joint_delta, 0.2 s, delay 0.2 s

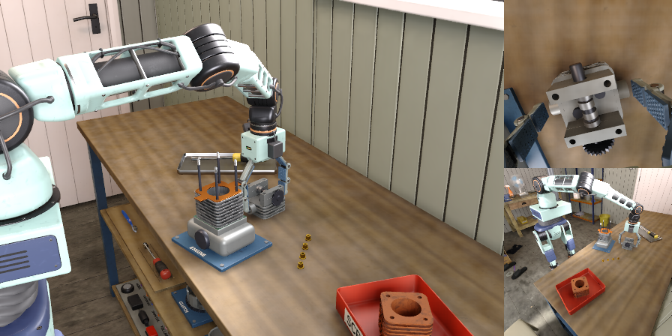R joints -11 85 49 54 -58 62 -56, 583 336 29, -1 0 -100, 94 35 -1, 122. Torso joints 453. Base. Camera 97 -823 680, 33 85 -41, 93 -38 -3

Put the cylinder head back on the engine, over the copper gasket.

R496511495493498490499500
